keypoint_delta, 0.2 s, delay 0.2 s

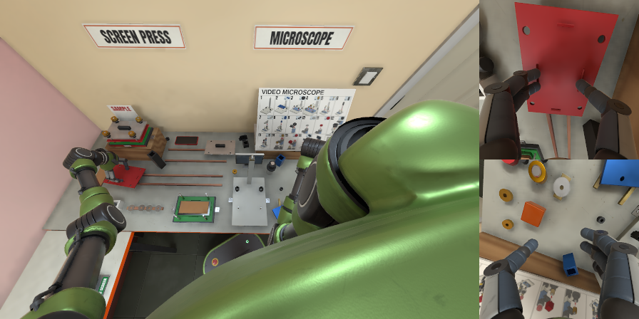R 327 691 365, 0 100 0, -86 0 -52, 66, tips 0 -42 145, 12 41 147, -12 41 147. L -623 770 381, 0 100 -8, 18 8 98, 54, tips 0 35 145, 12 -36 147, -12 -37 147. Base. Camera 818, 0 85 52, 100 0 0

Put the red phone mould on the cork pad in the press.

R500500500504500502496500498t500500500i500501500m500501500 L551454465496498492506504520t500490498i500510499m500510499 B500500500
